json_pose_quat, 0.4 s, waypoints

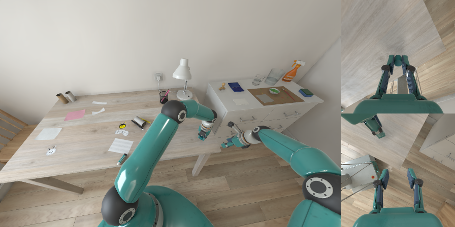R 609 -22 111, 10 38 -92, 96 -27 0, 48. L 590 125 53, 3 1 -100, 5 -100 -1, 19. Camera 125 47 751, 54 41 -73, 60 -80 0
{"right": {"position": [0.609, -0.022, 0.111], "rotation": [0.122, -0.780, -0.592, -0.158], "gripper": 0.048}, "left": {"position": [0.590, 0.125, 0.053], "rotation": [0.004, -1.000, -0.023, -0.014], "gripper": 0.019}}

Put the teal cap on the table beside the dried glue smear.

{"right": {"position": [0.609, -0.021, 0.111]}, "left": {"position": [0.590, 0.120, 0.023], "rotation": [0.001, -1.000, -0.022, -0.016], "gripper": 0.000}}
